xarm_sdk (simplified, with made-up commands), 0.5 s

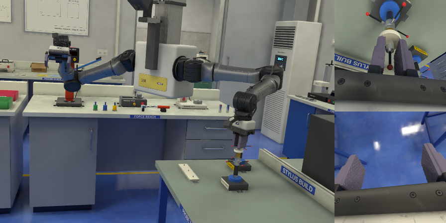R 504 -255 1203, 52 64 -57, 79 -61 4, 94. L 237 641 979, 0 -1 -100, -23 -97 1, 18. Base. Camera 1478 1315 1384, -74 -64 -21, -66 75 8
right.set_servo_cartesian([504.0, -255.2, 1203.3, 176.2, -55.2, 55.2])
right.set_gripper_position(850)
left.set_servo_cartesian([237.5, 641.0, 979.3, 179.6, 0.2, -13.3])
left.set_gripper_position(163)
base.move(0.0, 0.0, 0.0)

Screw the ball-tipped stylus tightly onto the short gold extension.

right.set_servo_cartesian([504.2, -255.3, 1203.4, 176.2, -55.2, 55.2])
left.set_servo_cartesian([237.9, 640.3, 980.0, 179.7, 0.1, -57.7])
left.set_gripper_position(0)
